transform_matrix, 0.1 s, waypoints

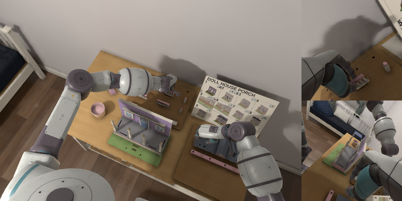R 514 -341 264, 0 0 -100, 11 99 0, 11, tips 22 36 153, 23 80 155, 9 55 93. L 826 -70 100, -5 8 -100, -99 10 5, 5, tips 22 -45 153, 33 -70 154, 8 -70 154. Base. Camera 79 -208 1441, 42 15 -89, 32 -95 0
right matrix: -0.994 0.114 -0.001 0.514 0.114 0.994 0.002 -0.341 0.001 0.002 -1.000 0.264; gripper: 0.011; thumb: 0.022 0.036 0.153; index: 0.023 0.080 0.155; middle: 0.009 0.055 0.093
left matrix: -0.102 -0.994 -0.046 0.826 -0.992 0.098 0.076 -0.070 -0.071 0.053 -0.996 0.100; gripper: 0.005; thumb: 0.022 -0.045 0.153; index: 0.033 -0.070 0.154; middle: 0.008 -0.070 0.154
base: 0.000 0.000 0.000

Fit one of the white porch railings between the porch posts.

right matrix: -0.994 0.108 -0.005 0.513 0.108 0.994 0.000 -0.341 0.005 -0.001 -1.000 0.264; gripper: 0.010; thumb: 0.022 0.035 0.153
left matrix: -0.265 -0.962 -0.066 0.804 -0.964 0.265 0.000 -0.067 0.017 0.064 -0.998 0.160; gripper: 0.000; thumb: 0.023 -0.062 0.147; index: 0.032 -0.062 0.151; middle: 0.008 -0.062 0.151
base: 0.000 0.000 -0.001
